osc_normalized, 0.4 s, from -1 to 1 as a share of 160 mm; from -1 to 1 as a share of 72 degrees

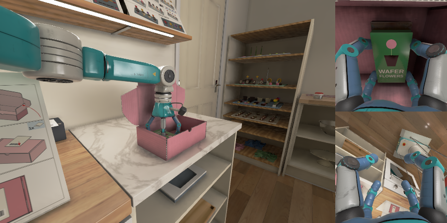R 411 -183 284, -1 0 -100, -88 48 1, 61, tips 0 -38 123, 38 0 123, 0 37 123, -37 0 123. L 609 255 44, 0 0 -100, -90 -43 0, 76, tips 0 45 123, 44 0 123, 0 -44 123, -45 0 123. Base. Head 24 14. Camera 162 38 257, 89 40 -24, 41 -91 0

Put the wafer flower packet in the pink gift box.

[0.000, 0.000, 0.000, 0.000, 0.000, 0.000, 0.02, 0.000, 0.000, 0.000, 0.000, 0.000, 0.000, 0.000, 0.000, 0.000, 0.000, 0.000, 0.000, 0.001, -0.003, 0.005, 0.000, 0.000, 0.000, -0.31, 0.000, 0.080, 0.009, 0.105, -0.019, 0.013, 0.013, -0.109, 0.015, -0.126, -0.019, 0.018, 0.000, 0.000, 0.000, 0.000, 0.000]
